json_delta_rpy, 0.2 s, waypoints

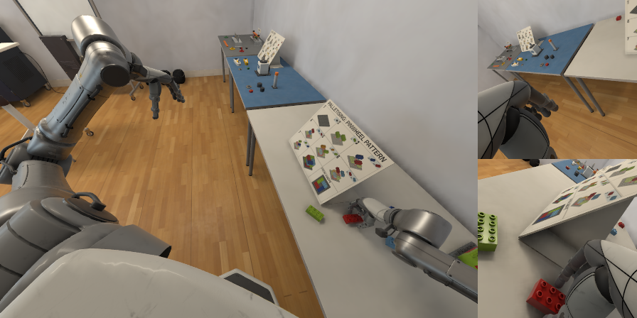R 548 -288 23, 0 0 -100, 88 47 0, 25, tips 14 22 134, 16 79 135, 7 47 80, -11 44 72. L 494 458 366, 0 0 -100, -100 0 0, 104, tips 9 10 133, 25 -112 135, 7 -113 135, -11 -113 131. Base. Camera 126 32 665, 61 27 -75, 40 -91 0

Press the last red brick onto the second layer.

{"right": {"position": {"x": 0.4, "y": -1.0, "z": 0.2}, "thumb": {"thumb_x": -0.4, "thumb_y": 0.1, "thumb_z": 0.0}, "index": {"index_x": -0.2, "index_y": 0.2, "index_z": 0.0}, "middle": {"middle_x": 0.0, "middle_y": 0.7, "middle_z": -0.4}, "ring": {"ring_x": 0.0, "ring_y": -0.4, "ring_z": -0.2}}, "left": {"position": {"x": 0.0, "y": -0.1, "z": 0.0}}}
